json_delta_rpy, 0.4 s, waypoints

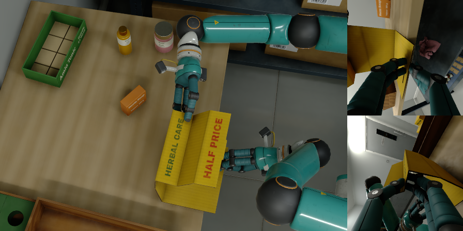R 619 -24 975, -12 99 -9, 36 -4 -93, 0, tips 0 -7 144, 12 9 146, -12 4 145. L 516 24 827, 92 15 -36, -36 -6 -93, 0, tips 0 12 144, 12 -3 145, -12 -3 145. Base. Camera 551 533 2180, 7 -42 -91, -98 -17 0

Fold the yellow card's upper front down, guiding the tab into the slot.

{"right": {"position": {"x": 4.4, "y": 1.3, "z": -35.4}, "rotation": {"roll": -5.9, "pitch": -42.6, "yaw": -2.3}, "thumb": {"thumb_x": 0.0, "thumb_y": 30.1, "thumb_z": -20.7}, "index": {"index_x": 0.0, "index_y": -27.9, "index_z": -16.0}, "middle": {"middle_x": 0.0, "middle_y": -20.6, "middle_z": -12.2}}, "left": {"position": {"x": -0.6, "y": 0.1, "z": -2.8}, "rotation": {"roll": 0.0, "pitch": 1.1, "yaw": 0.0}, "thumb": {"thumb_x": 0.0, "thumb_y": -31.6, "thumb_z": -22.9}, "index": {"index_x": 0.0, "index_y": 19.6, "index_z": -9.5}, "middle": {"middle_x": 0.0, "middle_y": 17.7, "middle_z": -8.6}}, "base": {"forward": 0.0, "left": 0.1, "turn_left": 0.0}}
